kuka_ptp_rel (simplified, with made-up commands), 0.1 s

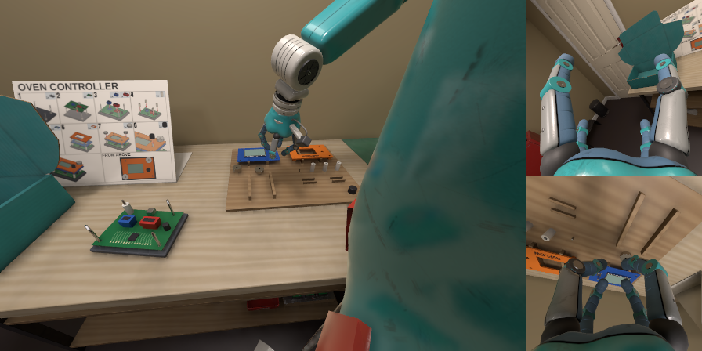R joints 53 92 -86 129 49 -59 51, 344 -444 117, 26 -19 -95, 94 28 20, 32, tips 0 -22 123, 22 0 123, 0 23 123, -22 0 123. L joints -61 73 38 143 -62 -10 -123, 344 406 368, 95 -31 -7, -29 -94 17, 126, tips 0 73 123, 73 0 123, 0 -73 123, -73 0 123. Torso joints 483. Base. Head -55 36. Camera 126 -72 342, 46 -66 -59, -82 -57 0

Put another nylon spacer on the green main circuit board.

R: PTP_REL {A1 -2.16, A2 2.70, A3 -0.42, A4 -0.37, A5 -0.95, A6 2.80, A7 2.10}
R: GRIP(31.8)
